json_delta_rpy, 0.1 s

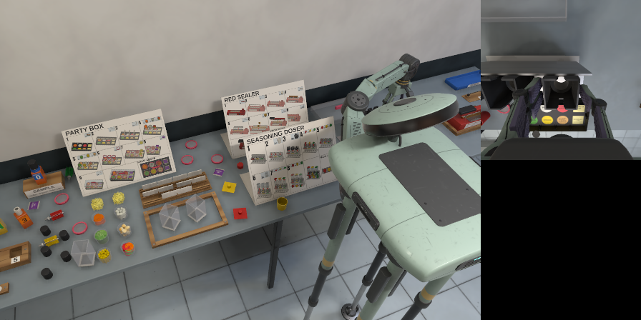R 658 -492 944, 1 0 -100, 1 -100 0, 66. Base. Camera -466 717 2107, 65 -24 -72, -35 -94 0

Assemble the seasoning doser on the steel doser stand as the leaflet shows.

{"arm": {"position": {"x": 0.1, "y": 0.6, "z": 9.2}, "grip": 0.48}}
